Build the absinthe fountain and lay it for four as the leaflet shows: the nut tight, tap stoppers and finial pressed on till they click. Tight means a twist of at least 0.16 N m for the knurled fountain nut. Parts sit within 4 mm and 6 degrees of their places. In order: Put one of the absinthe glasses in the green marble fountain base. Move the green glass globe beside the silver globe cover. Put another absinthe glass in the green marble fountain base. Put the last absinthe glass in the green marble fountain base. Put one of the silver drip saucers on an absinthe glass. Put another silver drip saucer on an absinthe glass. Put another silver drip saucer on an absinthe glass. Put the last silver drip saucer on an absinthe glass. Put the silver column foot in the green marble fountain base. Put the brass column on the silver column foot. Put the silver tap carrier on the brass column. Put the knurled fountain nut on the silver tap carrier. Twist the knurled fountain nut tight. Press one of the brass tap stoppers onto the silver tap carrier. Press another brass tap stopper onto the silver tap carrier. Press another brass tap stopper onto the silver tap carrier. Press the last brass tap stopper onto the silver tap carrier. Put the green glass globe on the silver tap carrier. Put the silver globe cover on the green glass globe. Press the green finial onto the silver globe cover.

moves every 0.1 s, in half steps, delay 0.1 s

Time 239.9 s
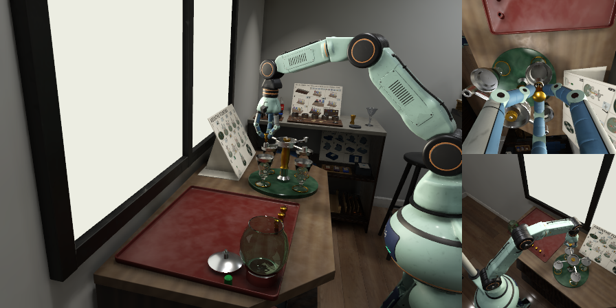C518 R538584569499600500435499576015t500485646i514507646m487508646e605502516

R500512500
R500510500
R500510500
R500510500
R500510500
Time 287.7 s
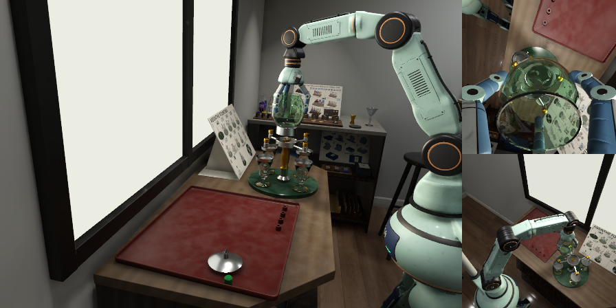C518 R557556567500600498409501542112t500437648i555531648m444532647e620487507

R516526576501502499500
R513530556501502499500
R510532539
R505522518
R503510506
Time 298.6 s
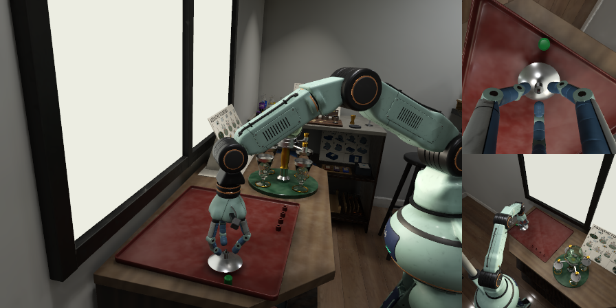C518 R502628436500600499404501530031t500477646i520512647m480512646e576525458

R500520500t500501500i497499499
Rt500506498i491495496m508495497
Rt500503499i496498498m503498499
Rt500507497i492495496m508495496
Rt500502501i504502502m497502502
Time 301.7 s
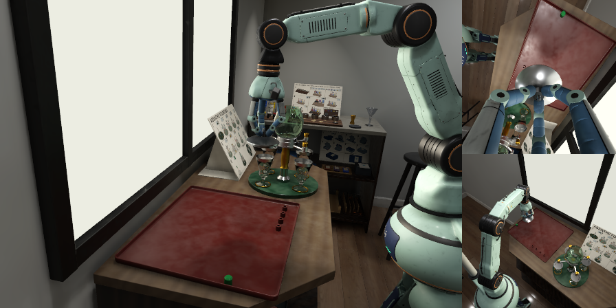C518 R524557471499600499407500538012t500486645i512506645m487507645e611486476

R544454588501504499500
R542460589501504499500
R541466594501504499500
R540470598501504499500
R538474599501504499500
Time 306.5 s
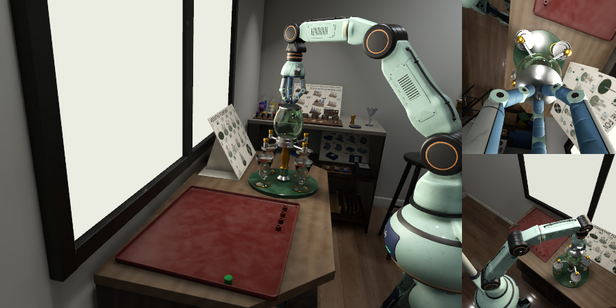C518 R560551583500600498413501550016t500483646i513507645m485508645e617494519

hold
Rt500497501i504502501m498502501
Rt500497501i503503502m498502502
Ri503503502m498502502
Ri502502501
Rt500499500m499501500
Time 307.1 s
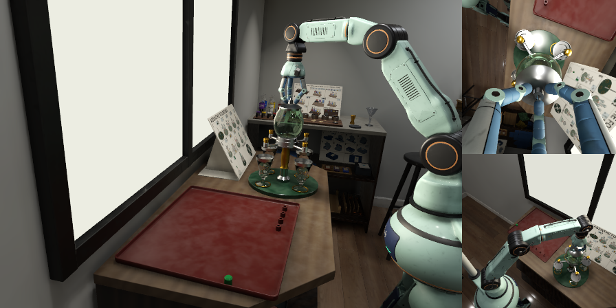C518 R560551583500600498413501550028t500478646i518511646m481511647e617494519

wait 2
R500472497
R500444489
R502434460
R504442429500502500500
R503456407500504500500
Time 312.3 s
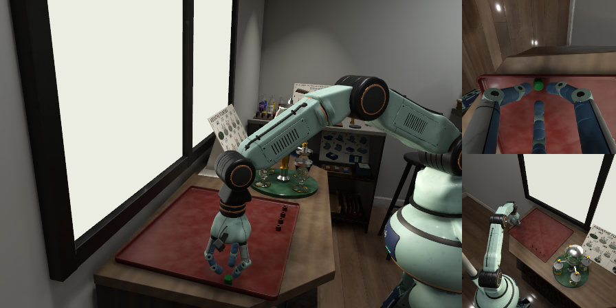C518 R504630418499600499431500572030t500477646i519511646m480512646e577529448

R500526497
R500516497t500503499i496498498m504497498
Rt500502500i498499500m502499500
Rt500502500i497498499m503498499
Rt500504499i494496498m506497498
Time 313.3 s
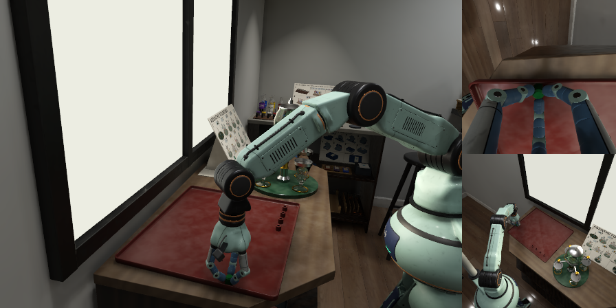C518 R505635418500600500432500573016t500483645i513508644m487508644e576532447

R503498514i494496497
R505500515
R505502515t500504498i495497498m504497498
R502500510t500501499i498499499m501499499
Rt500499500i501501500m499501500
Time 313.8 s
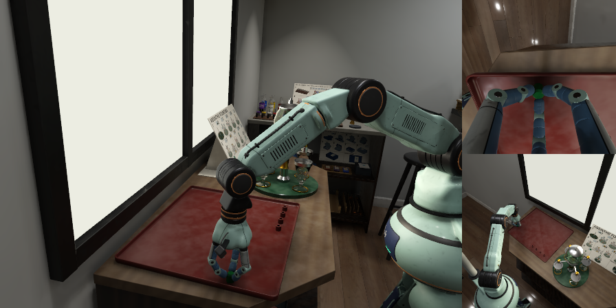C518 R505635421500600500432500573016t500483645i513508644m487508644e576530449

Rt500497500i502501500m498502500
Ri502501500m498501500
hold
Rt500498501i503501501m497501501
Rt500498501i504502501m496502501
Rt500498501i504502502m496502502
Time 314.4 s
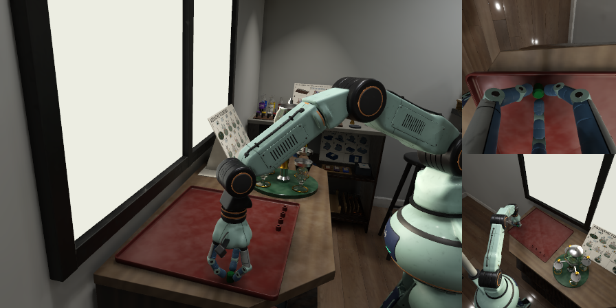C518 R505635421500600500432500573023t500479646i516509645m484509645e576530449

Rt500498501
Ri502501501m498501501
R500502500t500500501i501500500
R501508499t500506498i492495497m507496497
R501514499t500505500i496498500m503498500
R501510499t500503499m503498500
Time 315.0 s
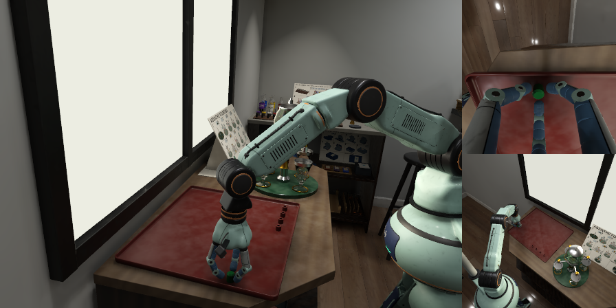C518 R505635421500600500432500573027t500478647i519510646m481511646e576530449

Rt500508497i492495496m508495496
Rt500504501i497499501m502499501
Rt500499501i501500501m499501501
Rt500507496i489494494m510494495
Rt500517490i477486484m522487485
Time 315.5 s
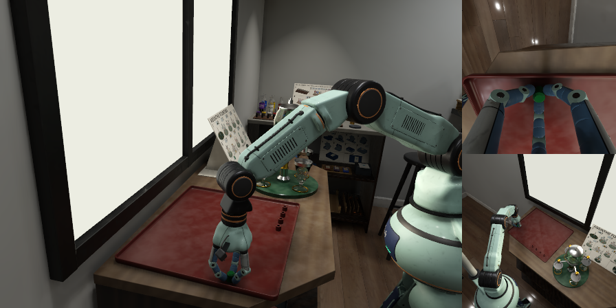C518 R506637421500600500432500573018t500484647i514509647m485509646e576531449

Rt500522486i472484478m528484479
hold
Ri474485480m526486481
Rt500520488
hold
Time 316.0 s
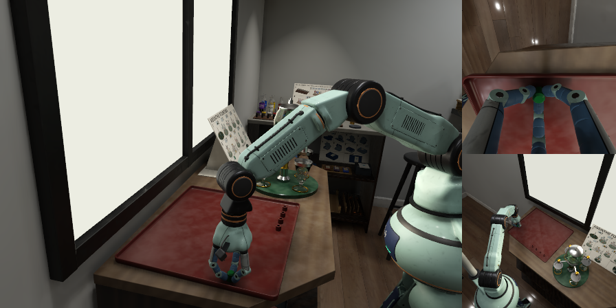C518 R506637421500600500432500573013t500485644i512507645m487507644e576531449

hold
R500472500
R501440501
R506414505
R509402511501498499500
R512398517
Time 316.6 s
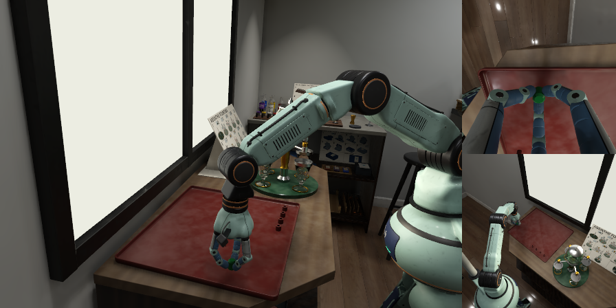C518 R506625421500600500432500573013t500485644i512507645m487507644e579524450

R513398521
R516396524
R519398529
R521402533
R522402538
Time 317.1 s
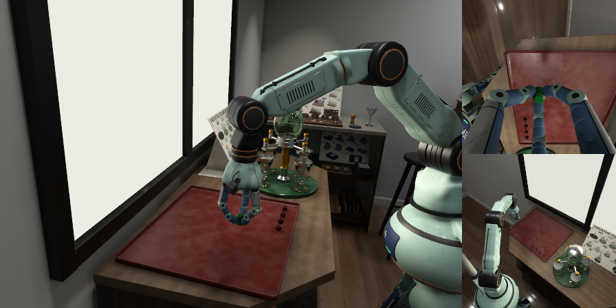C518 R510597427500600500431500572013t500485644i512507645m487507644e588508456

R527406542
R528408549
R530412556500498500500
R532416560
R535420565
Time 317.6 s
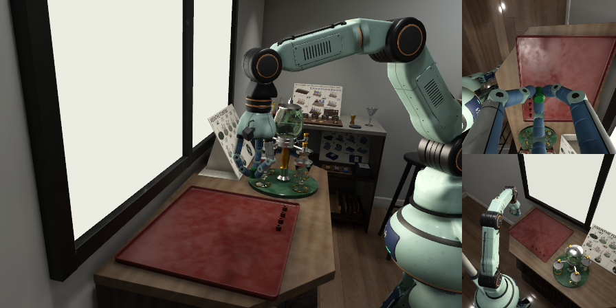C518 R518572440499600500430500572013t500485644i512507645m487507644e600494464

R536426570
R535434574
R536440578
R538446582
R538452588
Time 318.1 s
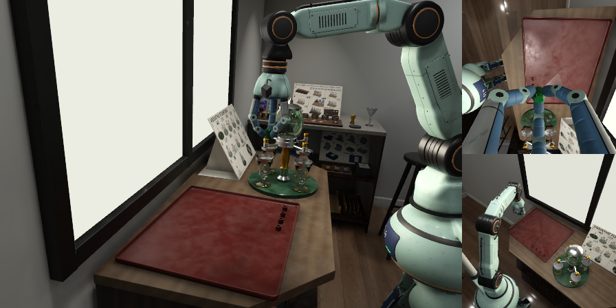C518 R527552459499600499430500572013t500485644i512507645m487507644e614485473

R538456591
R537462592501498499500m527486480
R537468595
R536472599
R536476599
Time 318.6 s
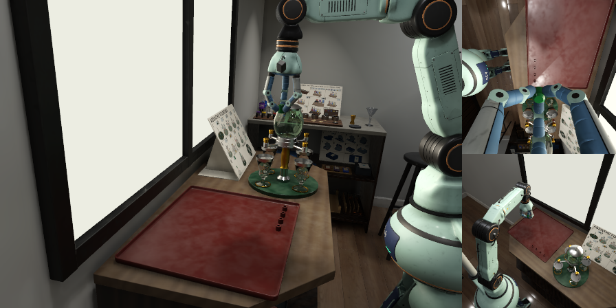C518 R538541484499600499429500571013t500485644i512507645m487507644e625480480

R533480599
R531482601
R530484602
R529486604501500499500
R526488604
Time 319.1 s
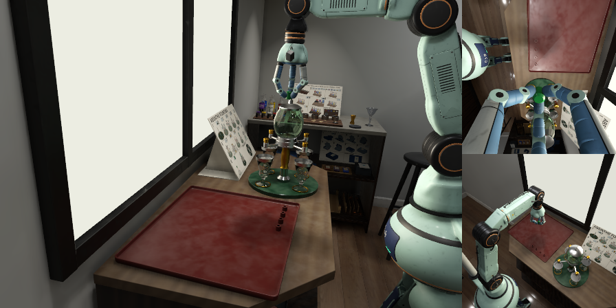C518 R547535512499600499429500571013t500485644i512507645m487507644e630478485

R524492605501498499500
R523492607
R523494607
R520496604
R520498607
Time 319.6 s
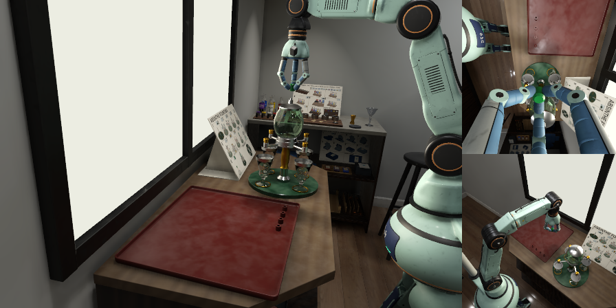C518 R553532540500600499429501570013t500485644i512507645m487507644e626481495

R517502607
R517508604
R517516604
R516522594
R512528580
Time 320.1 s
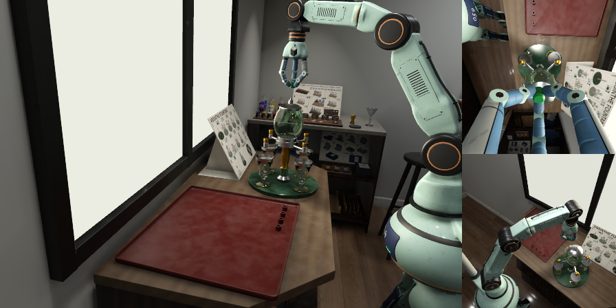C518 R558534569500600499429500570013t500485644i512507645m487507644e620489510

R509532558
R507532539
R505522521
R500512506
hold
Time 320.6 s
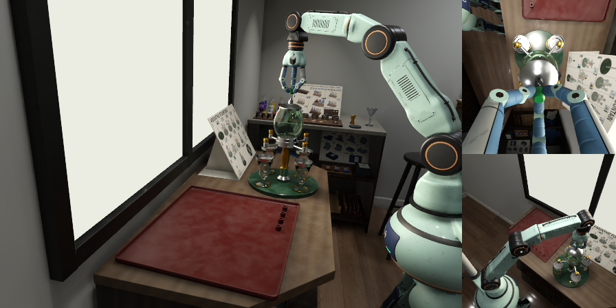C518 R561541584500600499429500570013t500485644i512507645m487507644e617495520

R499502499
hold
hold
hold
R501504499
R501510499
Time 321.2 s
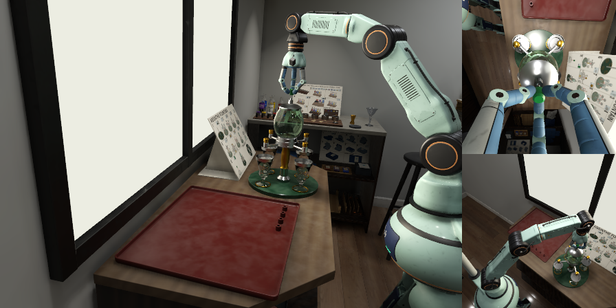C518 R561542584500600500429500570013t500485644i512507645m487507644e617495520

R500510497
R499510499
R500510500
R500512500
R500510500
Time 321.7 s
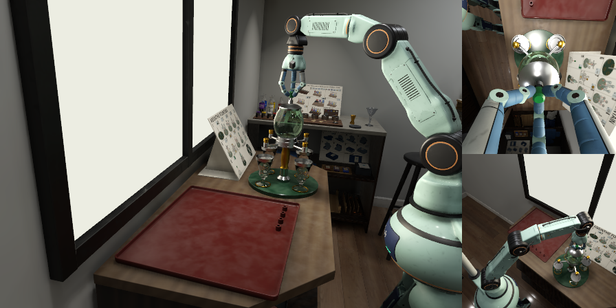C518 R561545583500600500429500570013t500485644i512507645m487507644e617494519

R500510500
R500510500t500519489m528487480
R500512500
R500514500
R500518500
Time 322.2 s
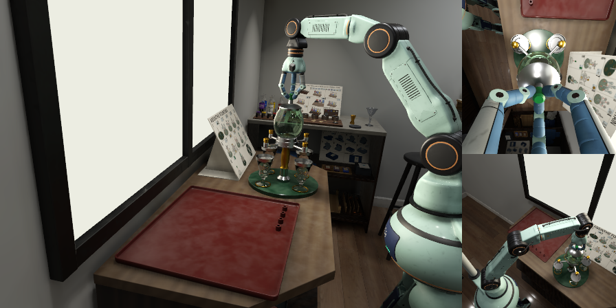C518 R561547583499600500429500570013t500486644i512507645m487508644e618494518

R500522500
R499524501
R499500501t500519489m525485482
hold
R499502501500500500500
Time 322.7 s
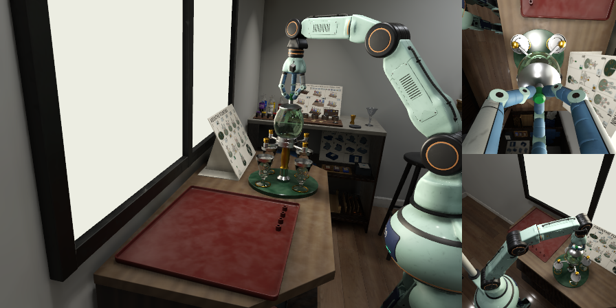C518 R561547583499600500429499570013t500486644i512507644m487508644e618494518

R500502500
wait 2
Rt500511494i484491491m515492491
Rt500501499i498499499m502499499
Rt500498500i501501500m499501500
Rt500497500i503502500m497502500
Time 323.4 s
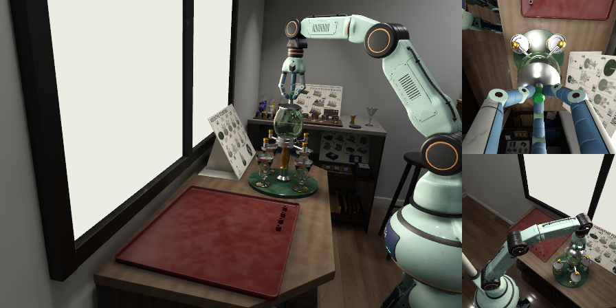C518 R561547583500600500429500570016t500484645i513508645m486508645e618494518

Rt500496500i503502500m497502500
hold
Ri503502500m498501500
Rt500497501i504502501m497502501
Rt500496501i504502501m497502501
Rt500496502m497502502
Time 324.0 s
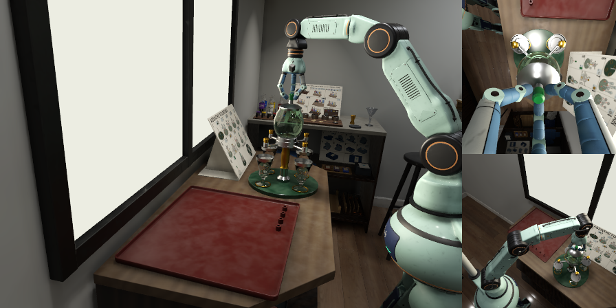C518 R561547583500600500429500570025t500479645i518510645m482510645e618494518

Ri502501501
Ri502501501m498501501
hold
R501488499
R504462496
R515444484
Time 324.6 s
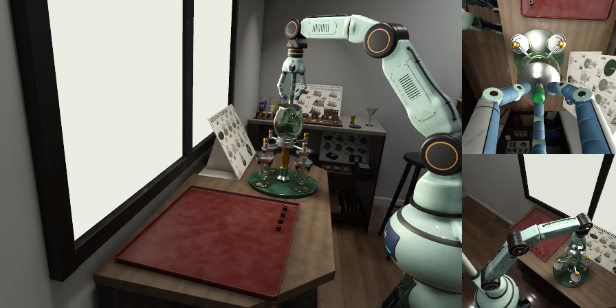C518 R561546583500600500429500570033t500475647i521512647m478512647e618494518

R536442462
R553450443
R566462430
R569476427
R569488427
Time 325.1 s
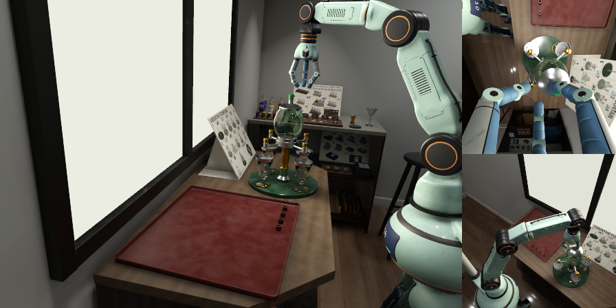C518 R571533572499600500429499570034t500475647i521512647m478512647e628484506

R566500430
R559508437
R549516448
R536524462
R523522475
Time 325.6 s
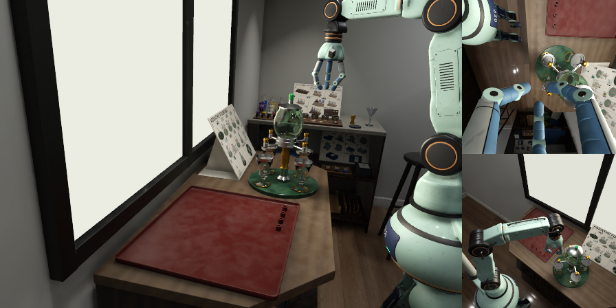C518 R588534554499600501429499570034t500475647i521512647m478512647e644475487

R511510488
hold
hold
hold
hold
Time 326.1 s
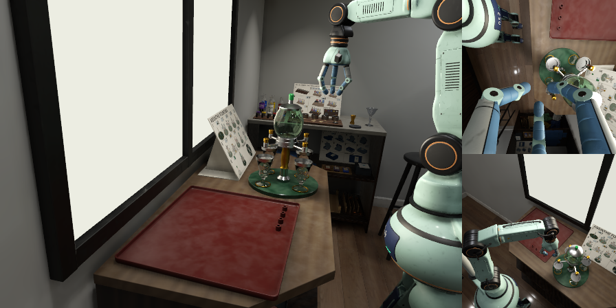C518 R591536551499600500429500570034t500475647i521512647m478512647e646474483

hold
hold
hold
hold
hold
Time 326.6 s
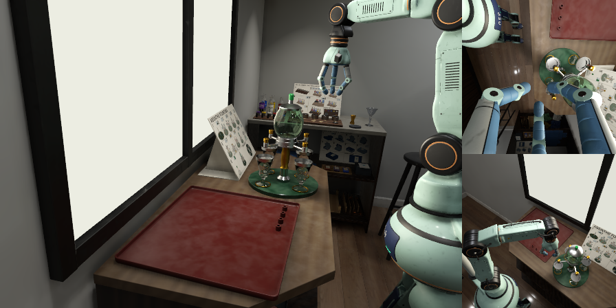C518 R591536551500600500429500570034t500475647i521512647m478512647e646474483

hold
hold
hold
hold
hold
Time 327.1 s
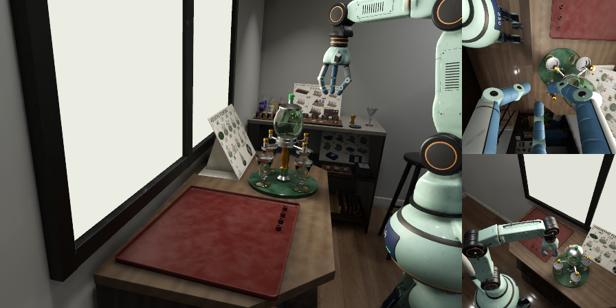C518 R591536551500600500429500570034t500475647i521512647m478512647e646474483

done
